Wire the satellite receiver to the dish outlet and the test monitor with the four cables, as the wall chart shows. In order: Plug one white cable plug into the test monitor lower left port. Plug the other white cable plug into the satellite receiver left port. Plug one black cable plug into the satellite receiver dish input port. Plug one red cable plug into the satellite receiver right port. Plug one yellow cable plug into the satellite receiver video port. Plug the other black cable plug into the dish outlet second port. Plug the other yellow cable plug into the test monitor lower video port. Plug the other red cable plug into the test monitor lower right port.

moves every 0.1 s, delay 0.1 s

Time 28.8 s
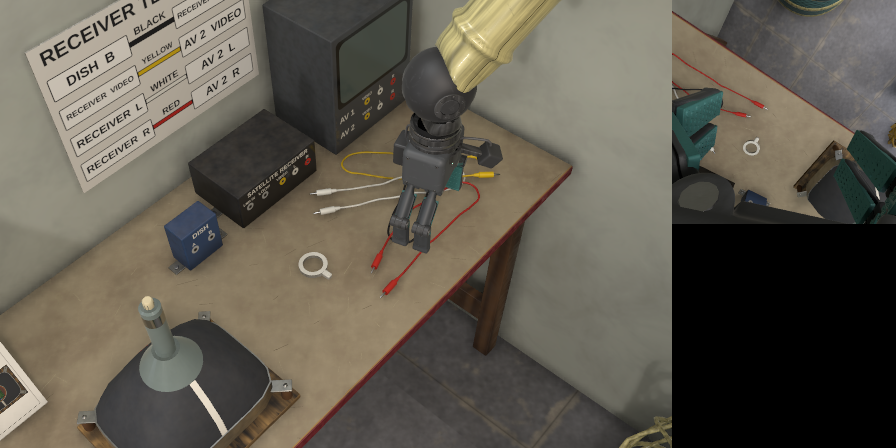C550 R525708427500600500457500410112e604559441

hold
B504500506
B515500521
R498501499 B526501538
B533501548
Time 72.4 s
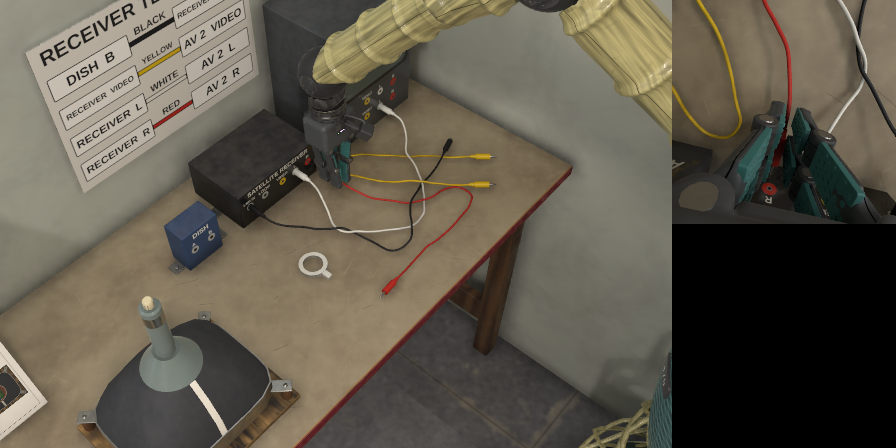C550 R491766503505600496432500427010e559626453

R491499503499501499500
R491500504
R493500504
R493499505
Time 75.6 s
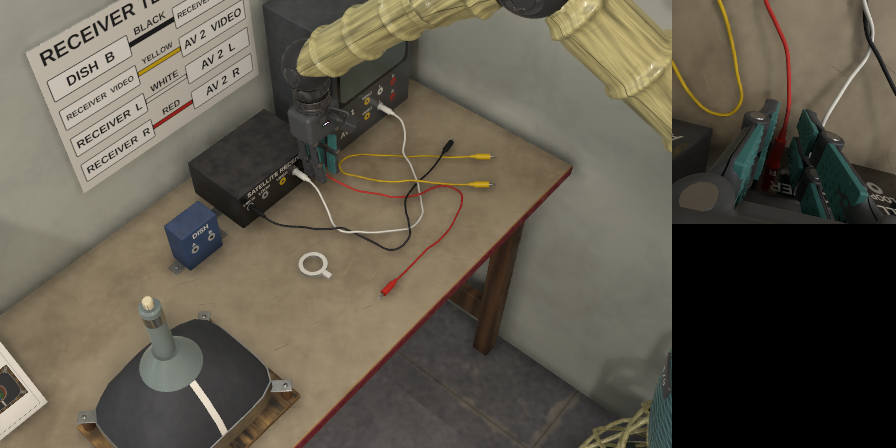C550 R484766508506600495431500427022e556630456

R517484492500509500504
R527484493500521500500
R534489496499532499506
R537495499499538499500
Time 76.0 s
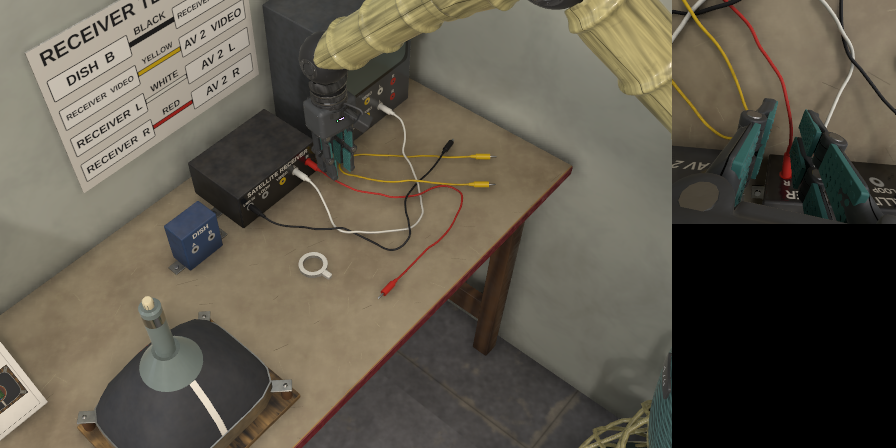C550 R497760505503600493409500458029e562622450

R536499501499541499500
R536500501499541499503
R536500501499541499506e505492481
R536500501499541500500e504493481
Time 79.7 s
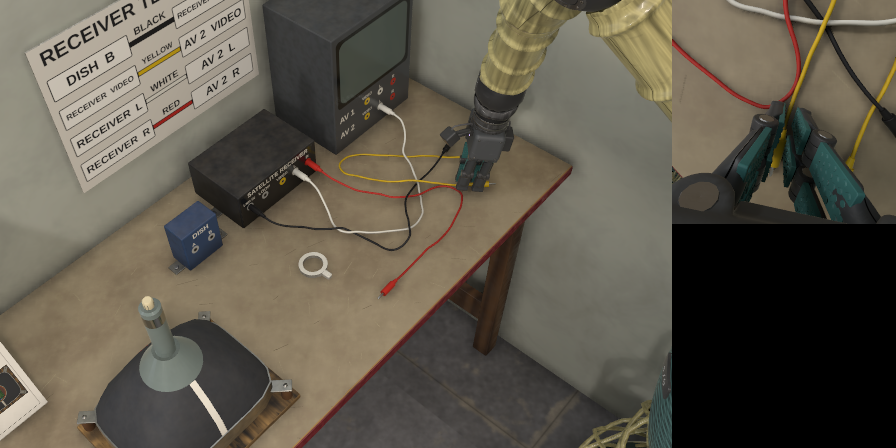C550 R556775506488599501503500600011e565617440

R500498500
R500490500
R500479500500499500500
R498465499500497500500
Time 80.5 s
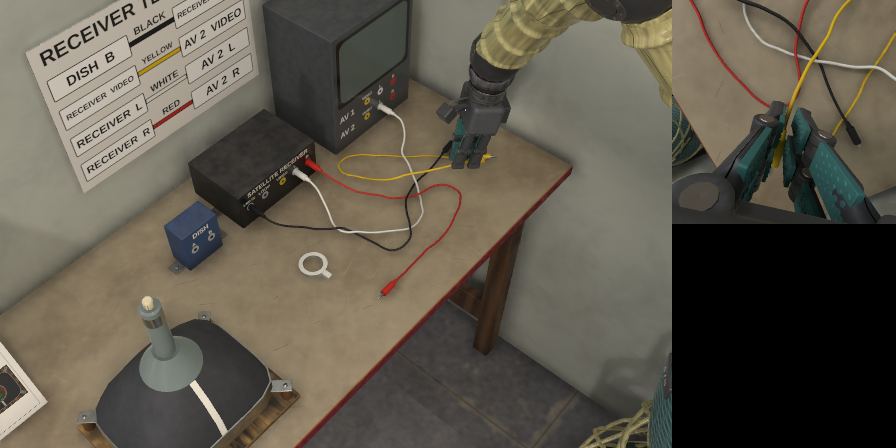C550 R544757503489599496465500594011e571611426

R457497488499459500500e501500511
R458498488500459501500
R457499488500459501500
R457499488500459501500
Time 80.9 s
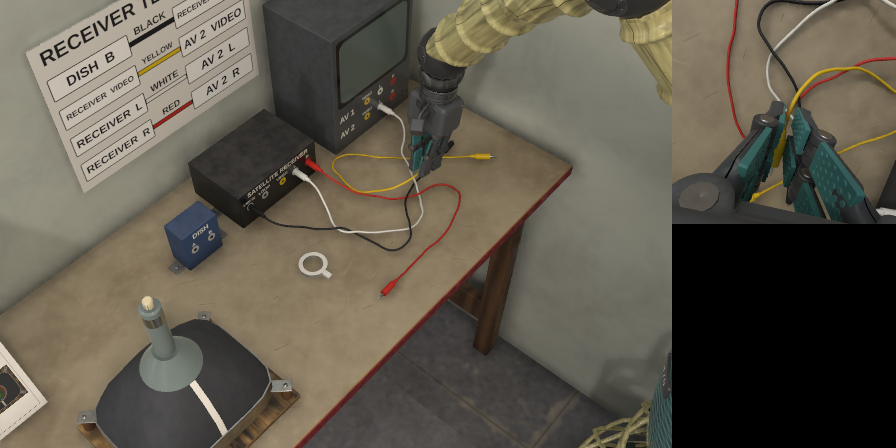C550 R525756498494599490416500555011e570612430

R458499488499460501500
R458498488499460501500
R458498488500459501500e490509511
R458499488500459501500
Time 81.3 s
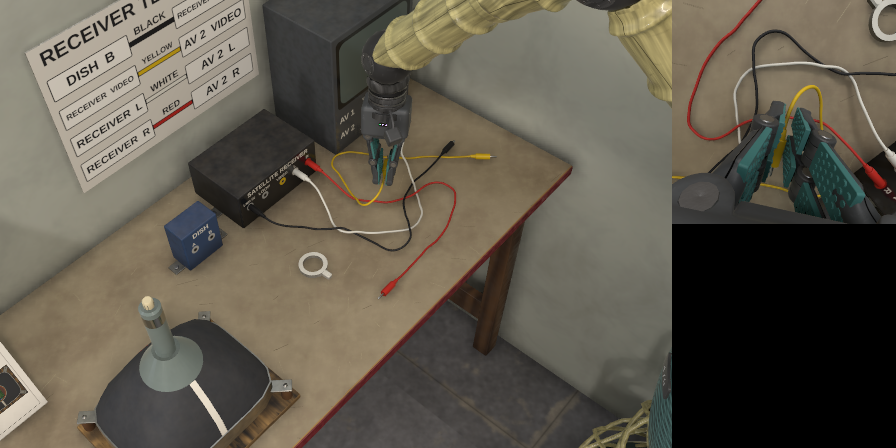C550 R509756494500599488400500503011e567615436

R458499487500460501500
R458499488500460501500
R458500489500461501500
R463508494500468500500
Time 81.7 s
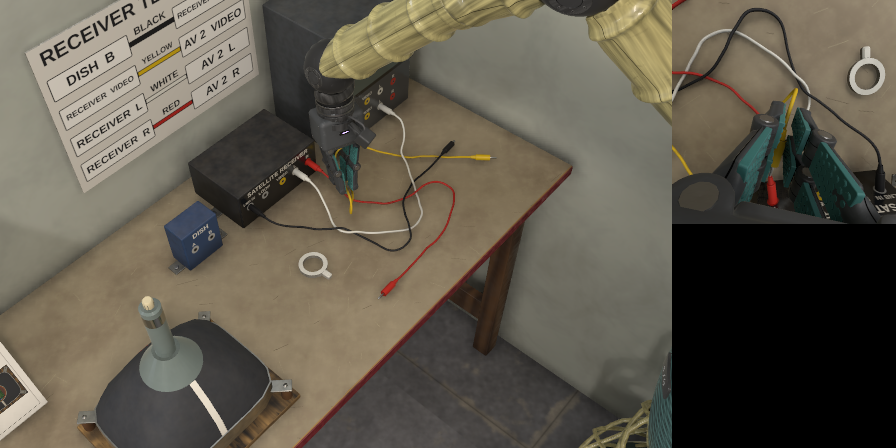C550 R488756489508599490421500439011e562621442

R469516499500477500500
R479520503500487501500
R488518505500495501500
R494513504
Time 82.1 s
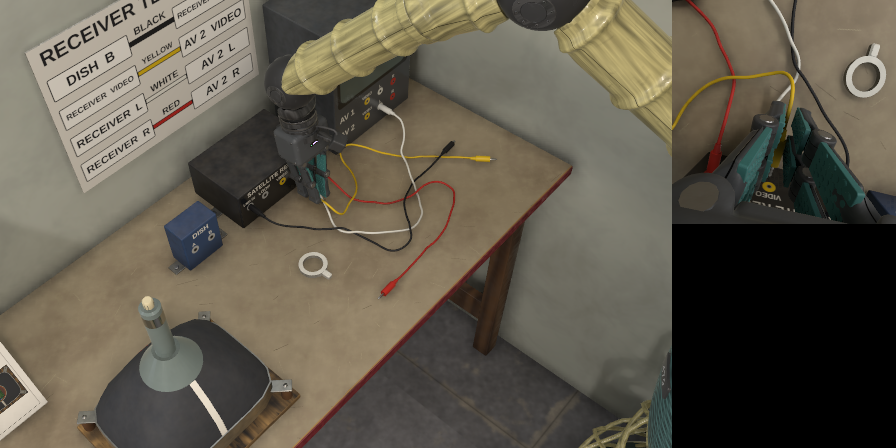C550 R480764490510599491432500426011e555629447

R497509503
R499505501
hold
hold
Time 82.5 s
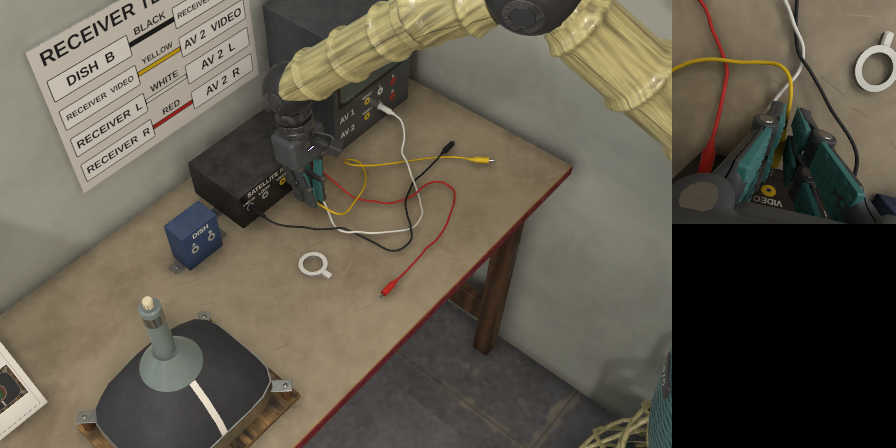C550 R479766491509599491432500426011e553631448

hold
hold
R495500502
R491499503499501499500
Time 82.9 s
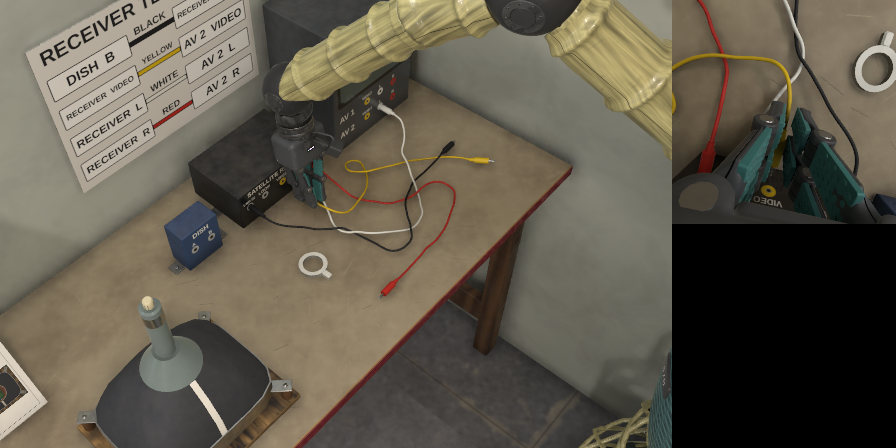C550 R478766491510599491432500427011e553631449

R491500504
R493500505
R494499505
R494499505
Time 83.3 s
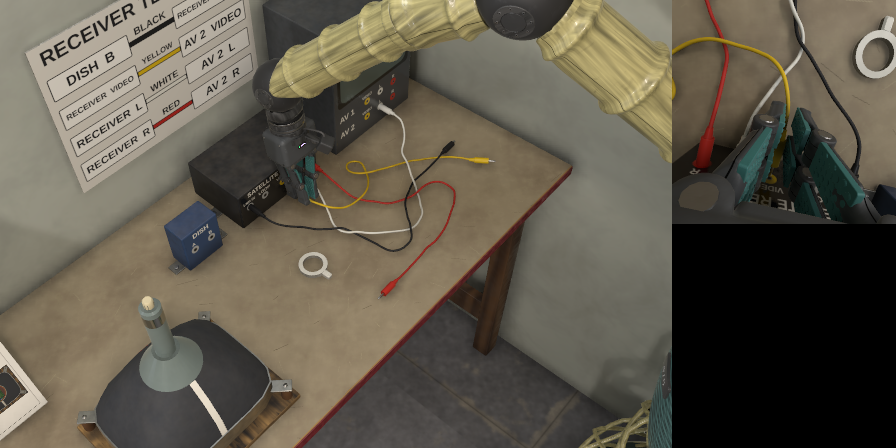C550 R475766493510599490432500427011e551634451

R496500503
hold
hold
R496499503
R494499506
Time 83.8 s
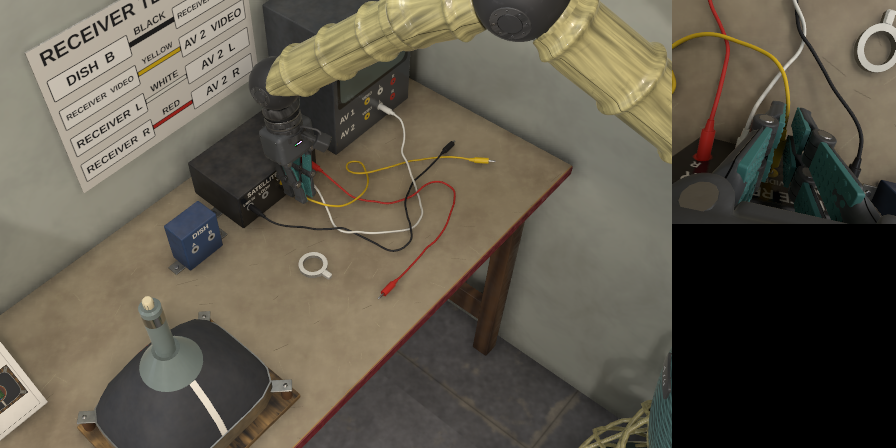C550 R474766494511599490432500427011e550635451

R493499506
R493499506
R493499506
hold
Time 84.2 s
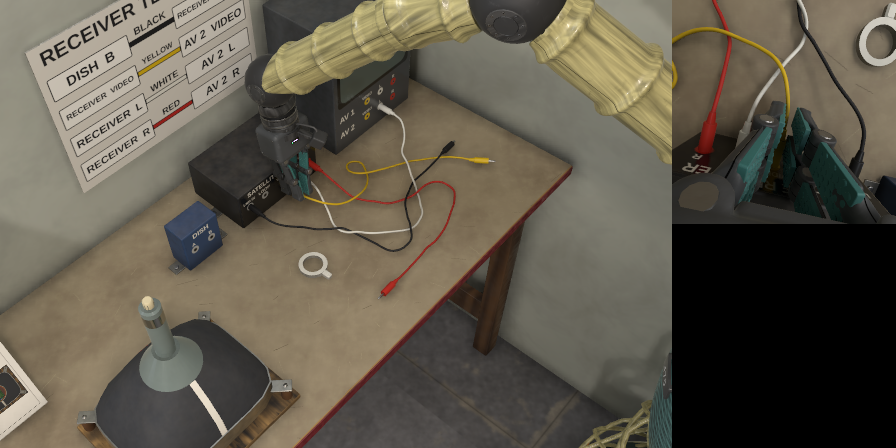C550 R472766495511599489432500427011e550637453

hold
R499499501e500498494
R502500498
hold
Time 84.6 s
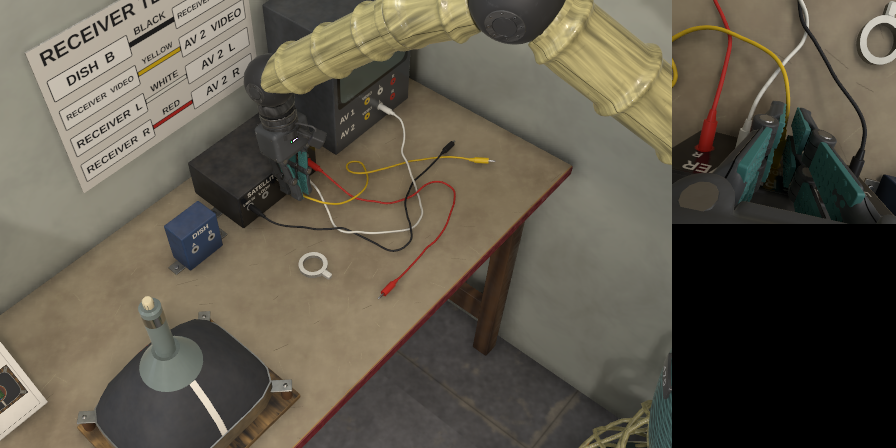C550 R472766495510599490432500427011e550636451

R502499498
hold
hold
R500499500500500500500
hold
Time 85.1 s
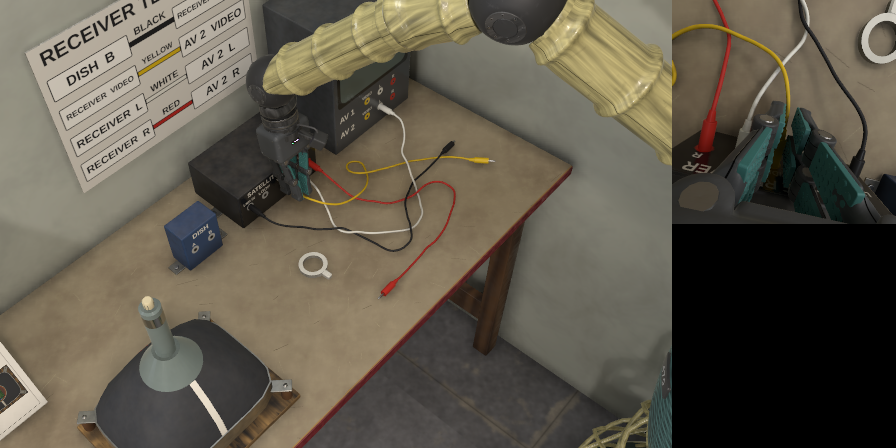C550 R472766495510599491432500427011e550636451

hold
hold
R500499499500500500511
hold
hold
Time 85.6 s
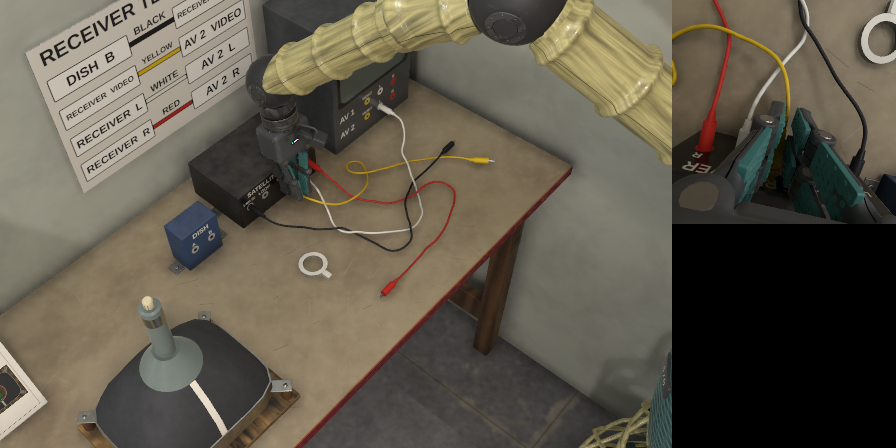C550 R472766495510599490432500427022e550636451

R501500500
R502497499
R504487497
R509477496500502500500
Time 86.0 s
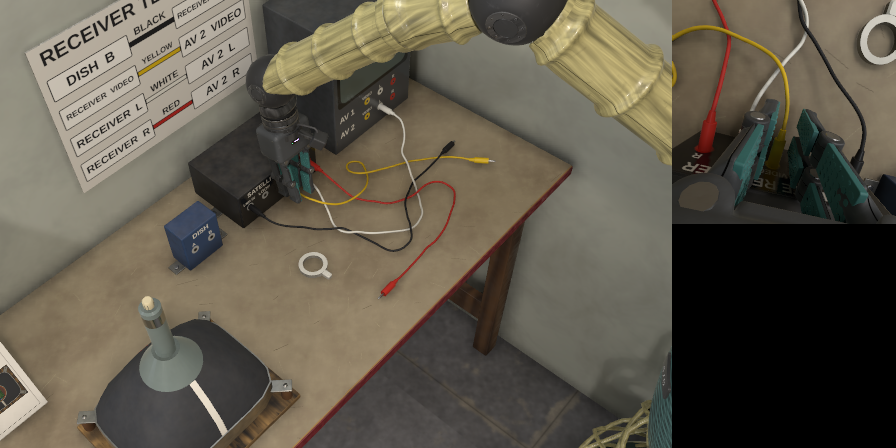C550 R473765495510599490432500427022e551634450

R518468499500507500503
R528469506500513500506
R540481515500522500500
R548493523500529500505
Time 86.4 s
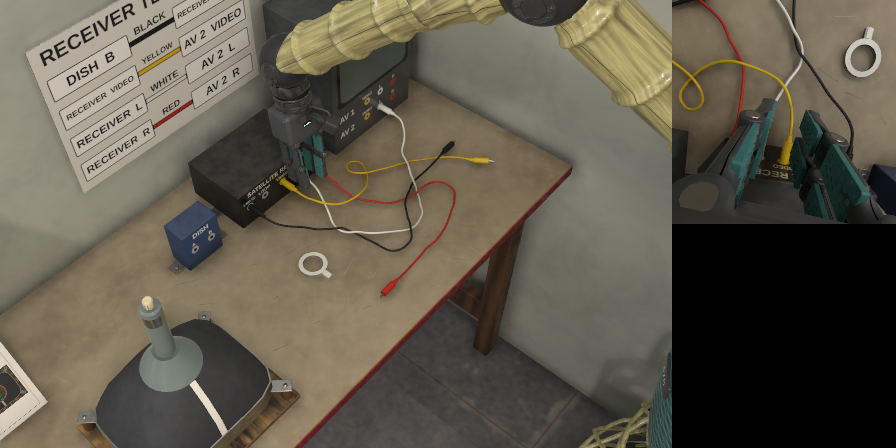C550 R483752496508599489421500438028e560623447

R551499526500532499500
R551500527500533499504
R551500527500533500500e515487500
R552500528500532500504e513489500
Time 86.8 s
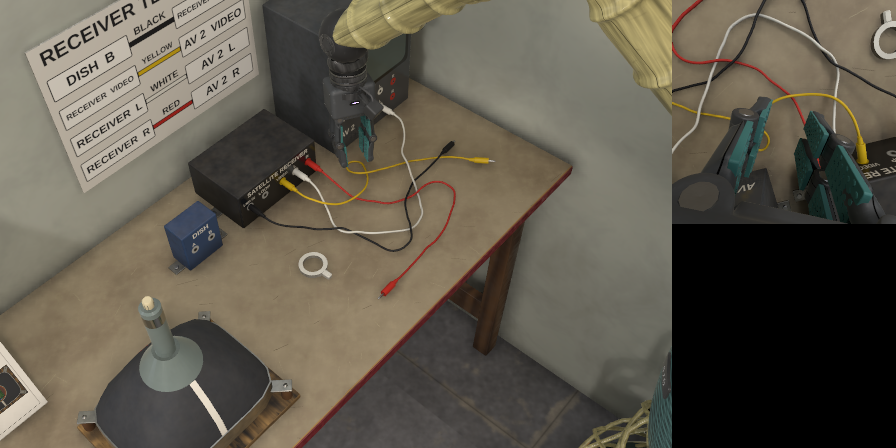C550 R505752507502599487401500483037e569616448

R551500528501532499500e513490502
R551502527501532499504e511492505
R551504527500531499500
R546510525500527499500
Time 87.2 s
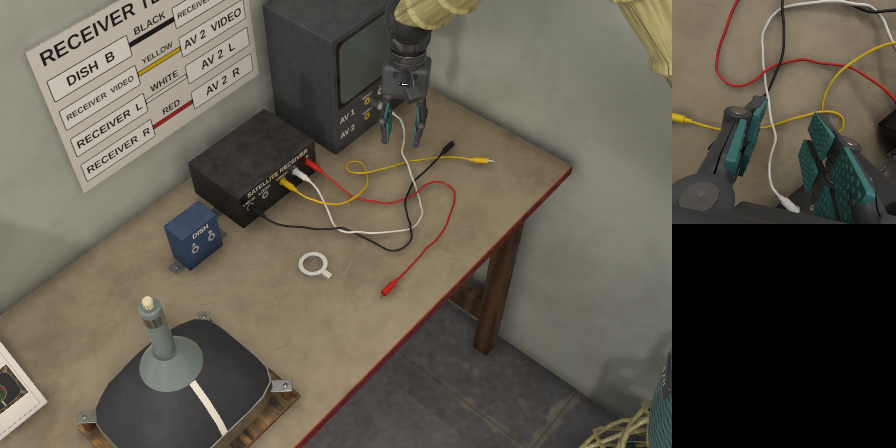C550 R531753521495599488407499537045e575611451

R534520519501517499500
R523525512501508499500
R514523507500503499500
R508518504
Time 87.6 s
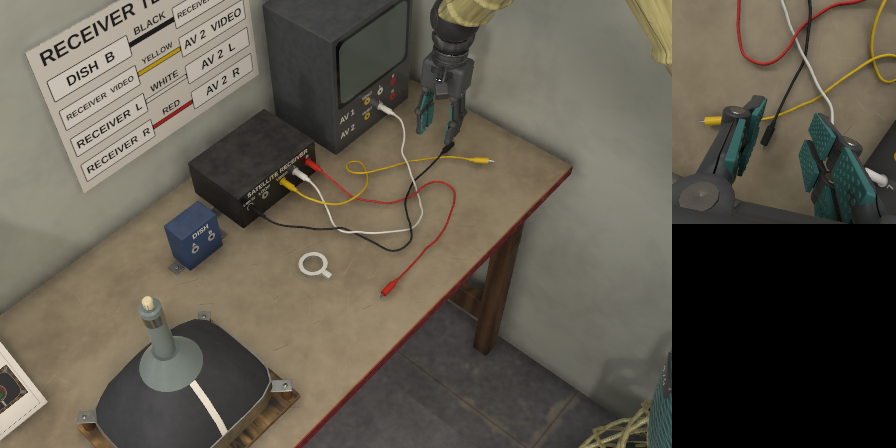C550 R543762527493599489415500553045e575613459

R505513502
R503507501
R501503500
hold
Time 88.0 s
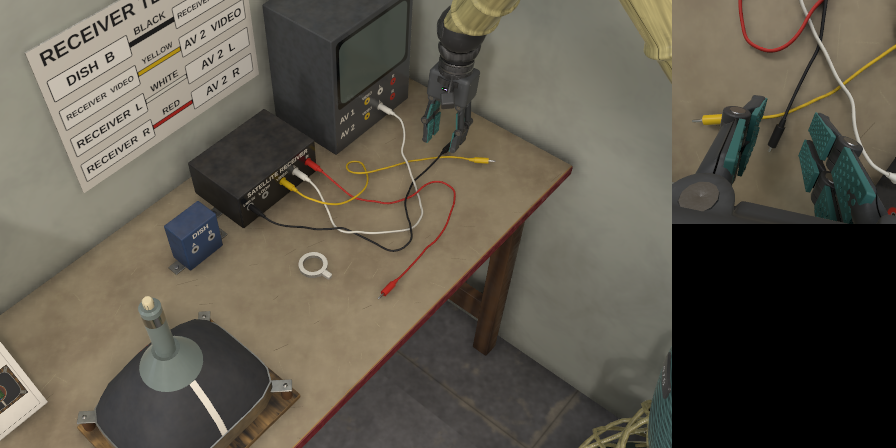C550 R545766528493599489415500553045e575615463

hold
hold
R502501502500506500484
R503504505500512500480
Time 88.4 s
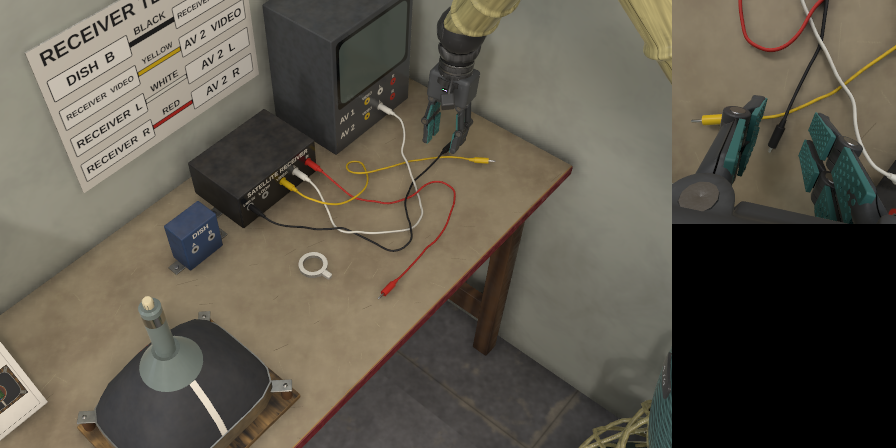C550 R545766528493599490417500556045e574615463

R502510504500510500500
R501514502500505500500
R501513501501502500500
R500511500
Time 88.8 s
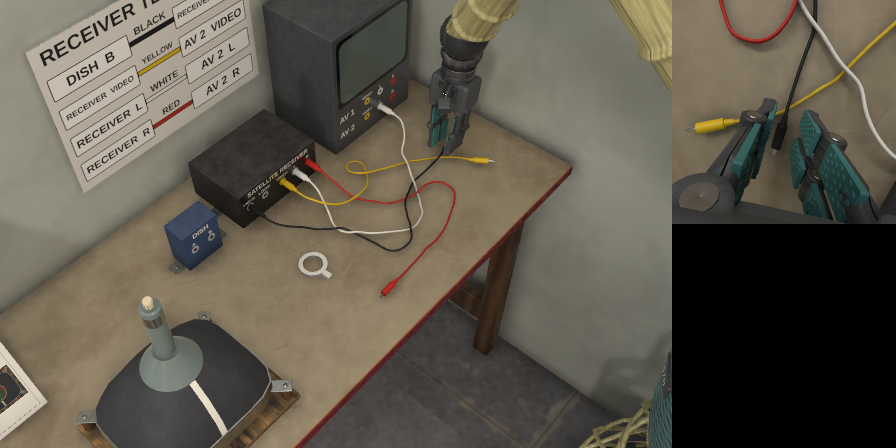C550 R546772529492599491423500564025e572618465

R500509498
R499508498500500500500
R497505496
R496502495
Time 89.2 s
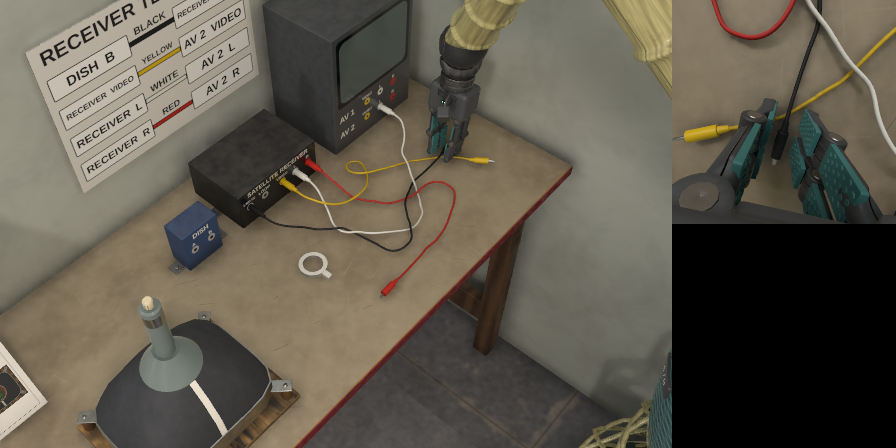C550 R545775528492599491423500564025e571620467

R497501495
hold
hold
hold
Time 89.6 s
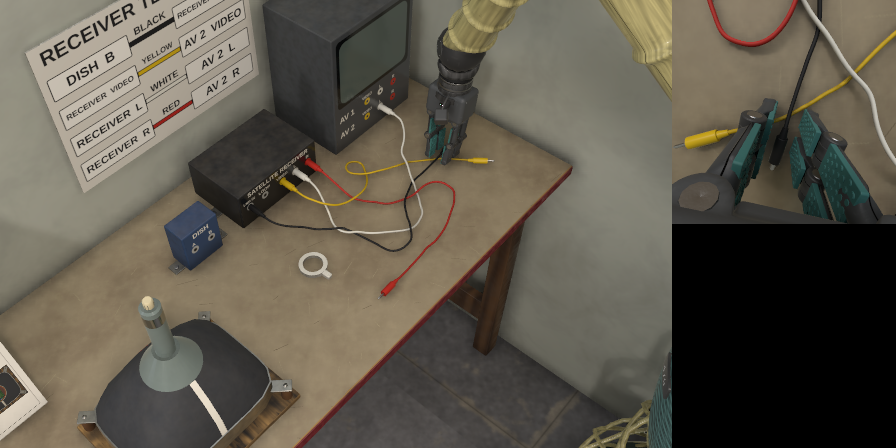C550 R544775527492599491423500564025e571620466

R499501500499500500490
R499501500499500500490
R500501499500500500476
hold
hold
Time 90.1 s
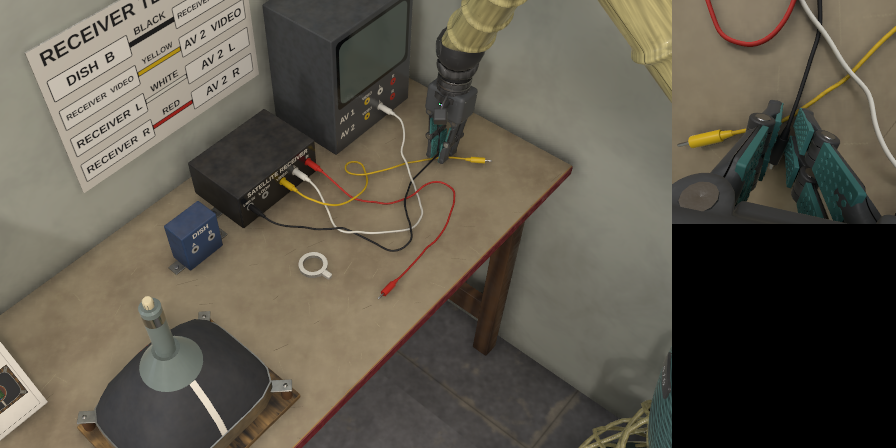C550 R544775527493599491423500564011e570620466

hold
R500495500
R500485500
R500471500e506488481
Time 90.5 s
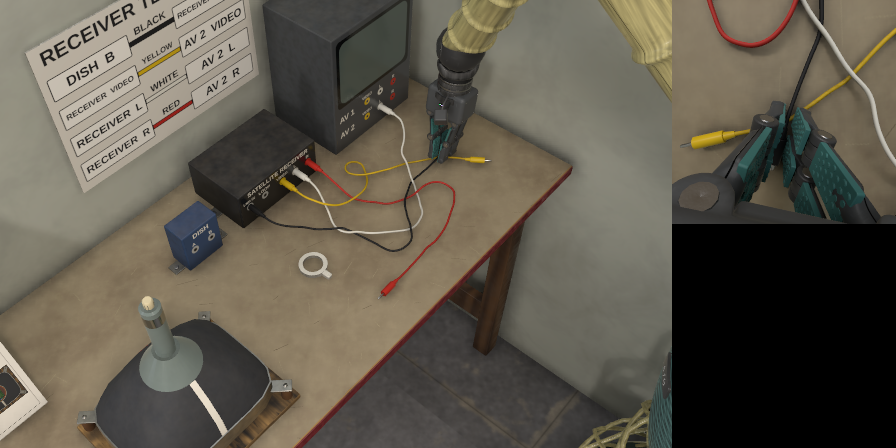C550 R544774527493599491423500564011e571618464

R500459499e509483474
R492457493500496500500e509484470
R478464483500488500500
R465477473500481499500
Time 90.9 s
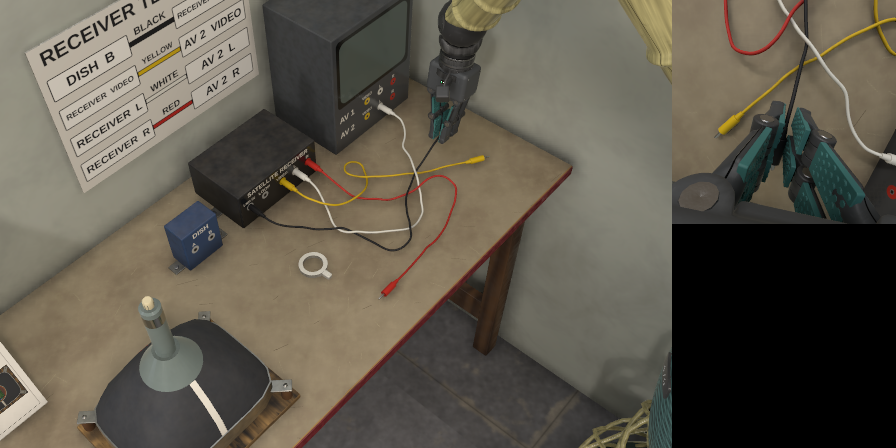C550 R542757525492599491420499560010e575612452

R457489467500476499500
R453497465500474500500
R452499465499474501500
R453499464499474501500
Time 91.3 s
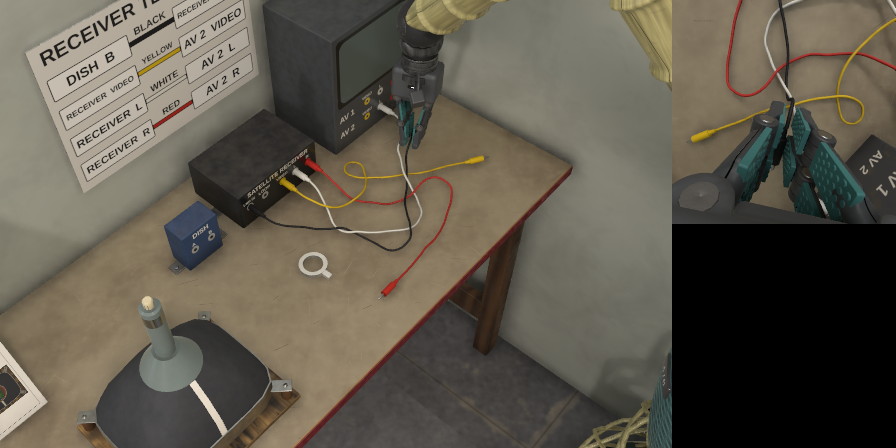C550 R522753512498599489404501528011e570613443

R453499463500474501500e488508485
R453498463500474501500
R452498463500474501500
R453499465500474501500
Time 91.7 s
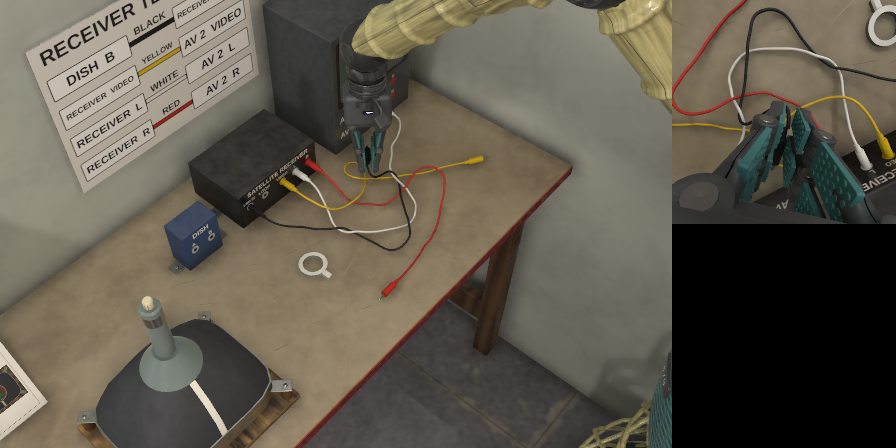C550 R498752494502599489402501483011e564617437

R453499464500474500500
R453499464500474501500
R453499464500475501500
R456500467500477501500
